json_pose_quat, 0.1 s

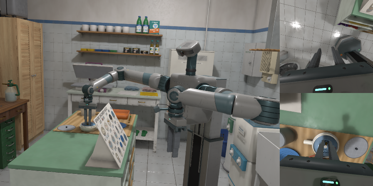R 576 -510 66, 0 0 -100, 86 -51 0, 18. L 437 393 200, 0 0 -100, -17 -99 0, 44. Base. Camera 1033 1199 640, -45 -87 -18, -89 45 5
{"right": {"position": [0.576, -0.510, 0.066], "rotation": [0.000, -0.869, -0.496, -0.001], "gripper": 0.018}, "left": {"position": [0.437, 0.393, 0.200], "rotation": [0.001, -0.996, 0.086, 0.001], "gripper": 0.044}, "base": [0.000, 0.000, 0.000]}

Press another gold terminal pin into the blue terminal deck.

{"right": {"position": [0.574, -0.510, 0.094], "rotation": [0.001, -0.869, -0.496, 0.000], "gripper": 0.029}}
